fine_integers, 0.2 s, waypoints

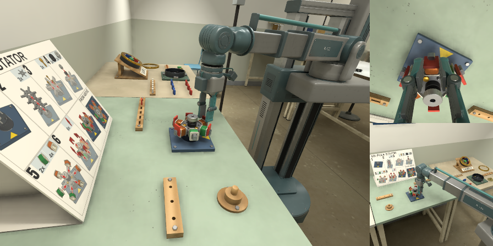R 317 -631 928, 0 0 -100, 87 49 0, 23. Camera 885 -799 1204, -87 16 -47, 14 99 7
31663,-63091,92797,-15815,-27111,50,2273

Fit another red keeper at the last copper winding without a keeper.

31667,-63095,92679,-15812,-27105,42,3773
